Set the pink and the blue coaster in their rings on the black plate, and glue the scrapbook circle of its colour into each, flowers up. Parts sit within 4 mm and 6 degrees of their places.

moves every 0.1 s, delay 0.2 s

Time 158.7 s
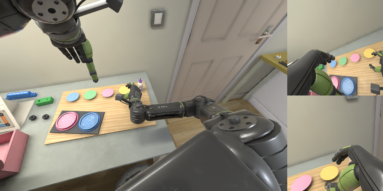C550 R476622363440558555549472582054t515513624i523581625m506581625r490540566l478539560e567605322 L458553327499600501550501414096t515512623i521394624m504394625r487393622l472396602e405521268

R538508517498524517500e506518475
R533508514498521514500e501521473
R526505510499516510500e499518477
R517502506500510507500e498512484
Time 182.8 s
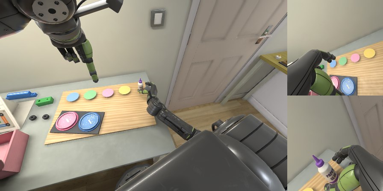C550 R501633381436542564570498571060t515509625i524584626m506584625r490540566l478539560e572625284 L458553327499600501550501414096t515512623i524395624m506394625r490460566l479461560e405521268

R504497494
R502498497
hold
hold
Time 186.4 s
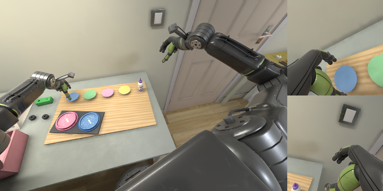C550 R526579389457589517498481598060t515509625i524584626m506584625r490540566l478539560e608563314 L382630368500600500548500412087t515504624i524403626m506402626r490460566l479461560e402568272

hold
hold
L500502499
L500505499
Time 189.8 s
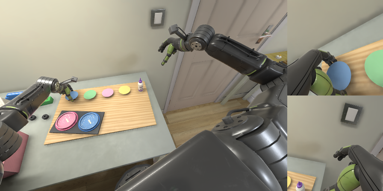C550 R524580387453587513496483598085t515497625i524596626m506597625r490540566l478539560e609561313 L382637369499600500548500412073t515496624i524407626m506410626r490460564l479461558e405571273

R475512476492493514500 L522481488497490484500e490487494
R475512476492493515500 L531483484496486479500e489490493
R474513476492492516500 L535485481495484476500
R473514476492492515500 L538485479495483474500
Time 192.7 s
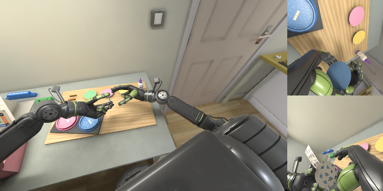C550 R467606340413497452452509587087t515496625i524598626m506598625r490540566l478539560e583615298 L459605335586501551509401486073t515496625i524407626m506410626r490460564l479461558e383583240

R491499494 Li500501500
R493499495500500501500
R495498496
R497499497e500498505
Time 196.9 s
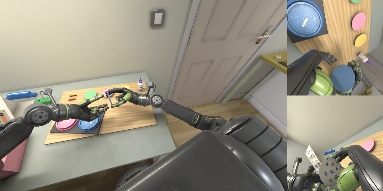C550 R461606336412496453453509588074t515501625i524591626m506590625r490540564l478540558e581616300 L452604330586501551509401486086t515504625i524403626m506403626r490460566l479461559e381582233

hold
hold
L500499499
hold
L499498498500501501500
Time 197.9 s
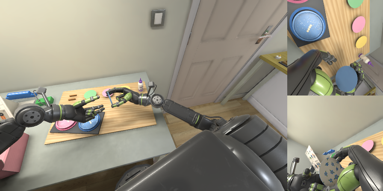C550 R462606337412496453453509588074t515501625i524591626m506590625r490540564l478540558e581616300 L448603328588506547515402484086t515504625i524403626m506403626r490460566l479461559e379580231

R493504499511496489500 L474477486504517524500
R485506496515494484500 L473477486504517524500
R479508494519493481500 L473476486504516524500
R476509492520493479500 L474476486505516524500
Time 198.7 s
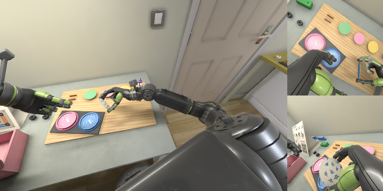C550 R452614334427547450443497582074t515501625i524591626m506590625r490540564l478540558e573609316 L425586315577563511560434455086t515504625i524403626m506403626r490460566l479461559e374558229

R475511491520493479500 L477479486504516523500
R475511490520493479500 L480481487504514520500
R474511490521493479500 L485485489503511516500
R474511490521493479500 L490490492502508511500
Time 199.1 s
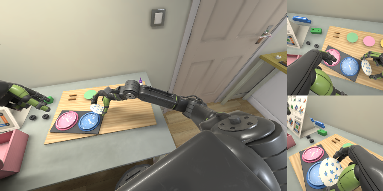C550 R442619331452580463433493574074t515501625i524591626m506590625r490540564l478540558e555607324 L414578308550587500567461437086t515504625i524403626m506403626r490460566l479461559e374550226

R476511490519494480500 L495494495501505507500
R479510491517494482500 L499497498
R483509493514495486500
R489505495509497491500
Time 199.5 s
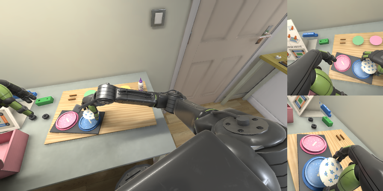C550 R432625328483598487424495564074t515501625i524591626m506590625r490540564l478540558e533602328 L408574305533594497564476427086t515504625i524403626m506403626r490460566l479461559e374547223

R495502497505498495500
hold
R501499500501500500500
hold
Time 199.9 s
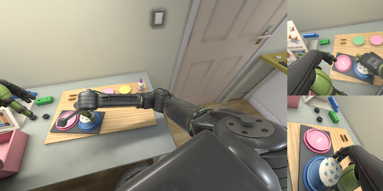C550 R427629326499600502419498559074t515501625i524591626m506590625r490540564l478540558e522598327 L408574305533595497564476427086t515504625i524403626m506403626r490460566l479461559e374547224

R501499499
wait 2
L502499500
R502500500
hold
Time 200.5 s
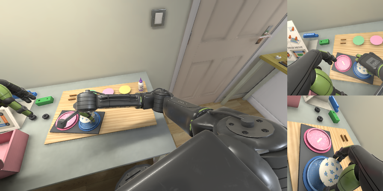C550 R427629326499600503419498559074t515501625i524591626m506590625r490540564l478540558e521598327 L408574305533594497564476427086t515504625i524403626m506403626r490460566l479461559e374547224

hold
R501500499
R500503498
R499507497499500500500
R498509497
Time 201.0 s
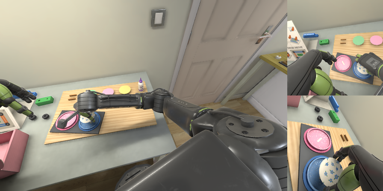C550 R427629326499600503419497559074t515501625i524591626m506590625r490540564l478540558e521598327 L408574305533594497564476427086t515504625i524403626m506403626r490460566l479461559e374547224

R499509498
R500507498
R501505499e500499500
R501504500
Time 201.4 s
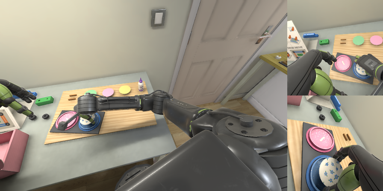C550 R426633326499600502419498559074t515501625i524591626m506590625r490540564l478540558e521600325 L408574305533594497564476427086t515504625i524403626m506403626r490460566l479461559e374547224

hold
R501501499
hold
hold
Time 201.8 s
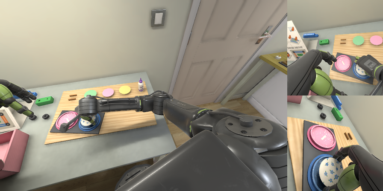C550 R425636325499600502419498559074t515501625i524591626m506590625r490540564l478540558e521600325 L408574305533594497564476427086t515504625i524403626m506403626r490460566l479461559e374547224

hold
hold
hold
R502498500
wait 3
R501499500
hold
Rt500498500i500502500m500502500
Rt500496500i500504500m500504500
hold
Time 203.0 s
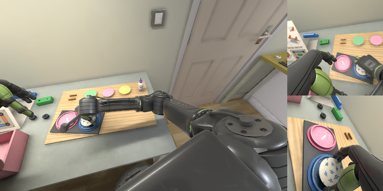C550 R426636326499600502419498559074t515501625i524591626m506590625r490540564l478540558e521600325 L408574305533594497564476427086t515504625i524403626m506403626r490460566l479461559e374547224

Rt500498500m500505500r500500501l500500501
Ri500501500m500503500
Ri500501500r500500502
Rl501500501
hold
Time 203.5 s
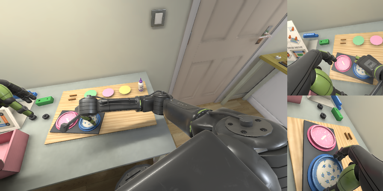C550 R426636325499600502419498559083t515498625i524596626m506596626r490540565l478540559e521600325 L408574305533594497564476427086t515504625i524403626m506403626r490460566l479461559e374547224

hold
R501498500
hold
R502497499l500499500
R504496498499500499500
R509496495497500496500
R514496491494500493500
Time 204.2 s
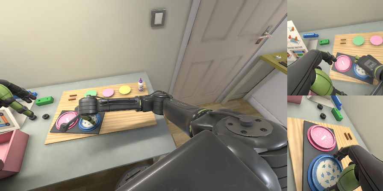C550 R426635325499600502419498559083t515498625i524596626m506596625r490540566l479539559e521600325 L408574305533594497564476427086t515504625i524403626m506403626r490460566l479461559e374547224

R517497489493500492500
R518498488493500491500
R515500490494500493500
R509501494496500496500
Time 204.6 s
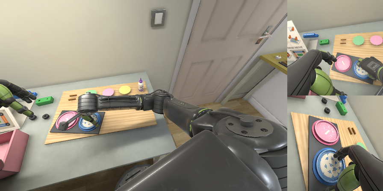C550 R433634321511599492420514559083t515498625i524596626m506596625r490540566l479539559e521599326 L408574305533594497564476427086t515504625i524403626m506403626r490460566l479461559e374547224

R505503498
R502503499
R501502500
R501501500
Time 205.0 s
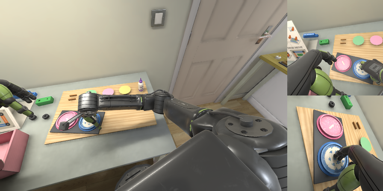C550 R435635319515598489421519558083t515498625i524596626m506596625r490540566l479539559e522600326 L408574305533594497564476427086t515504625i524403626m506403626r490460566l479461559e374547224

hold
hold
R501497500t500498500i500502500m500503500
R501492500m500504500
R501484500
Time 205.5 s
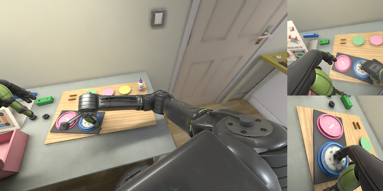C550 R435635319515598489421518558083t515498625i524596626m506595625r490540566l479539559e522600326 L408574305533594497564476427086t515504625i524403626m506403626r490460566l479461559e374547224

R502479502m500501500
R503481513501502500500m500499500
R504486527502504502500
R505494543503505503500
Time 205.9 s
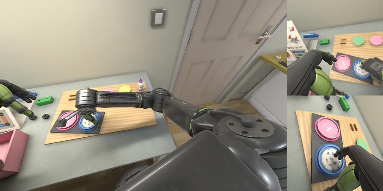C550 R435629320515598489421518558088t515496625i524598626m506599625r490540566l479539559e521598327 L408574305533594497564476427086t515504625i524403626m506403626r490460566l479461559e374547224

R506501555504507503500e515491511
R507504560504508504500
R507504561504507505500
R507504561504507505500
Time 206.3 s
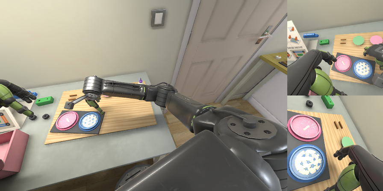C550 R436628340510599492426513566087t515496625i524598626m506598625r490540566l479539559e525594331 L408574305533594497564476427086t515504625i524403626m506403626r490460566l479461559e374547224

R507503559504508504500
R506503553504507504500
R505503545504506504500
R504502531503504503500
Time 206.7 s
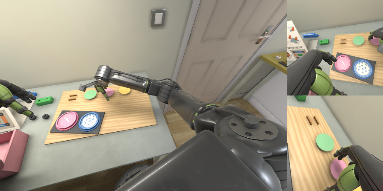C550 R438630367503600496433505574087t515496625i524598626m506598625r490540566l479539559e528592333 L408574305533594497564476427086t515504625i524403626m506403626r490460566l479461559e374547223

R502500518502502501500
R501499508502501501500
R501499501501501501500
hold
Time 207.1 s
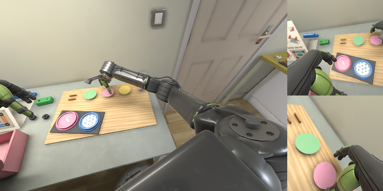C550 R439631379500600499437501578087t515496625i524598626m506598625r490540566l479539559e528590334 L408574305533594497564476427086t515504625i524403626m506403626r490460566l479461559e374547223

R501499499
hold
R501502499
R502505498
R502511497
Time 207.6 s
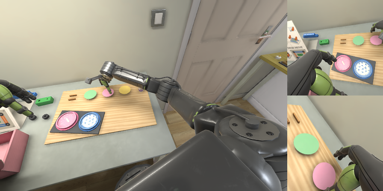C550 R439631379500600500438500578087t515496625i524598626m506598625r490540566l479539559e528590334 L408574305533594497564476427086t515504625i524403626m506403626r490460566l479461559e374547223

R503515498
R503516498e500503498
R502512498
R502508499
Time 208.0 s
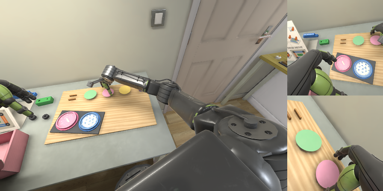C550 R440637378500600500438500578087t515496625i524598626m506598625r490540566l479539559e528592333 L408574305533594497564476427086t515504625i524403626m506403626r490460566l479461559e374547223

R501506499
R501503500
R501501499
hold
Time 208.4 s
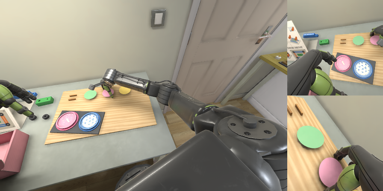C550 R440641378500600500438500578087t515496625i524598626m506598625r490540566l479539559e528593332 L408574305533594497564476427086t515504625i524403626m506403626r490460566l479461559e374547223

hold
R501499500
hold
Rt500504500i500496500m500495500
hold
Rt500504500i500496500m500495500
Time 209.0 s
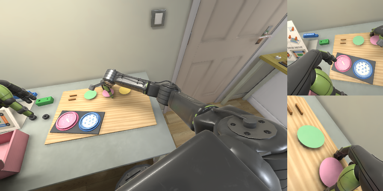C550 R440641378500600500438500578087t515496625i524598626m506598625r490540566l479539559e528594332 L408574305533594497564476427086t515504625i524403626m506403626r490460566l479461559e374547223

Rt500504500i500496500m500495500
Rt500504500i500496500
Rt500504500i500496500
Rt500501500i500501500m500499500
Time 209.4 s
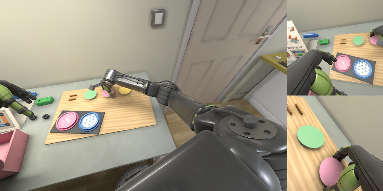C550 R440641378500600500438500578075t515501625i524592626m506591625r490540566l479539559e528594332 L408574305533594497564476427086t515504625i524403626m506403626r490460566l479461559e374547223

Rr500500499l500501499
Rr500500498
Ri500499500m500498500
hold
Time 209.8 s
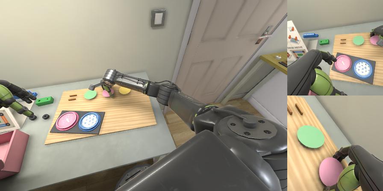C550 R440641378500600500438500578074t515502625i524592626m506590625r490540566l478539559e528594332 L408574305533594497564476427086t515504625i524403626m506403626r490460566l479461559e374547223

hold
R501496499t500501500m500499500l501500499 L502500500502500499500
R501492499 L503502502503499498500
R501486499 L504505504506498496500
R501481499 L505508505508497493500
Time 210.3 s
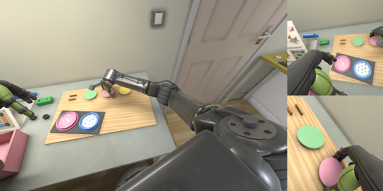C550 R440641378500600500438500578073t515502625i524591626m506590625r490540564l479540558e528593332 L408575305534594499564476427086t515504625i524403626m506403626r490460566l479461559e373547223

R501479498497502500500 L506511507511496491500
R500479496492504500500 L508513510514495489500
R499481491486508501500 L508514511515495488500
R499482488480511502500 L508515510515495488500
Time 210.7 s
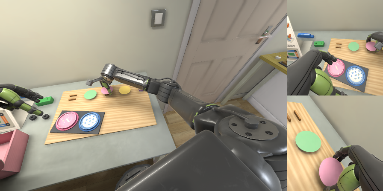C550 R440633378500600497439502579073t515502624i524591626m506590625r490540564l479540558e528591334 L410579309543589513565479427086t515504625i524403626m506403626r490460566l479461559e373552218

R499484486476513503500 L508516510515494488500
R498485485474515503500 L509516511515494488500
R499486485474515503500 L509515511515494488500
R499486484474515503500 L509515511515495488500
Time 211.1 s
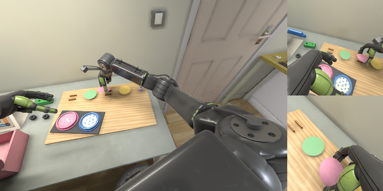C550 R439626371493594467453526584073t515502624i524591626m506590625r490540564l479540558e524587334 L414585315557574536567484428086t515504625i524403626m506403626r490460566l479461559e373559211

R499486484473515502500 L509516511515495488500
R498487483473515503500 L510516512515494488500
R499487482473515503500 L510516512515494488500
R500488481473515503500 L510516512515495488500
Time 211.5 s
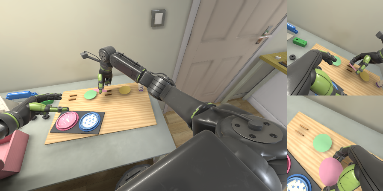C550 R436619362476570432472562574073t515502624i524591626m506590625r490540564l479540558e518585333 L418593322565550557571487430086t515504625i524403626m506403626r490460566l479461559e375571206

R500488482474515503500 L510516512515495489500
R500488481474515503500e506507499 L510516512515495489500e523551500
R500488480473515503500e512508501 L509515511514495489500e528551500
R500488481474515503500e515511500 L509513509512495490500
